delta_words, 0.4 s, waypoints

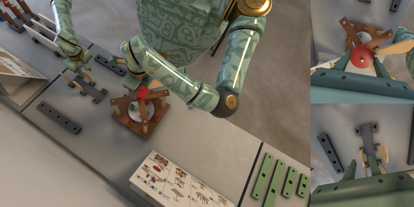R -307 709 468, 0 100 0, -54 0 -84, 36. L -35 574 309, -1 100 0, 54 0 84, 67. Base. Camera 832, 4 92 40, 100 -5 0

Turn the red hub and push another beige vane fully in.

R left 1 down 44 tipaway 0 L right 0 close 10 B500500500
